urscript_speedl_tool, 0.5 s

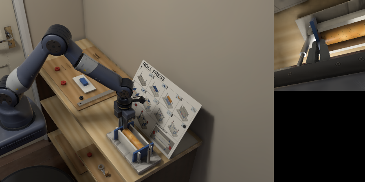R -16 1027 994, 0 100 0, 58 0 -81, 7. Base. Camera 1122, 3 63 77, 100 -4 0

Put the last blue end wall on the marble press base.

speedl(in_tool([0.001, 0.001, 0.006, 0.00, 0.00, 0.00]), a=5)
rq_move(255)
set_base([0.000, 0.000, 0.000])
